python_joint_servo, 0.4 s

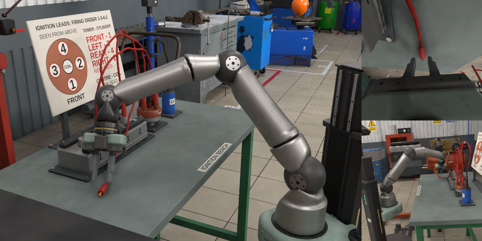R joints 63 36 47 83 2 65 101, 575 -219 863, 27 39 -88, -82 57 0, 31. Torso joints 293. Base. Camera 832 754 1397, -43 -83 -35, -89 46 0
arm.servo_j([1.104, 0.632, 0.826, 1.445, 0.032, 1.133, 1.754])
arm.gripper.move(0.031)
torso.move(0.293)
base.move(0.000, 0.000, 0.000)

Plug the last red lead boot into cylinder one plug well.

arm.servo_j([1.101, 0.651, 0.814, 1.481, 0.027, 1.088, 1.731])
